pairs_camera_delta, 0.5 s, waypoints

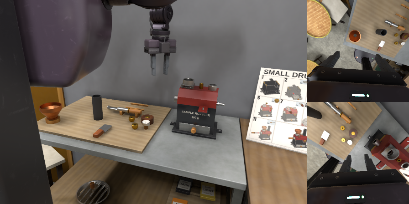R 24 -117 819, -2 93 36, 92 -13 38, 40. L -414 -224 800, -2 93 36, 100 4 -5, 110. Base. Camera 439, 2 -93 -36

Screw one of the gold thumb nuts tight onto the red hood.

R: position x=-70 y=+103 z=+30 rotation rx=+0.7 ry=-30.2 rz=-11.3 | L: position x=-1 y=+0 z=+0 | base forward=+0 left=+0 turn_left=+0.0
